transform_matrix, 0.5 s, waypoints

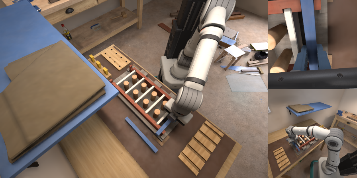R 504 -198 86, 1 1 -100, 74 67 1, 17. Base. Camera 671 -382 683, -49 0 -87, 2 100 -1
matrix: -0.674 0.739 0.014 0.504 0.739 0.674 0.006 -0.198 -0.005 0.015 -1.000 0.086; gripper: 0.017
base: 0.000 0.000 0.000

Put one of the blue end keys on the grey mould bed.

matrix: -0.674 0.738 0.015 0.504 0.739 0.674 0.005 -0.197 -0.007 0.015 -1.000 0.078; gripper: 0.000
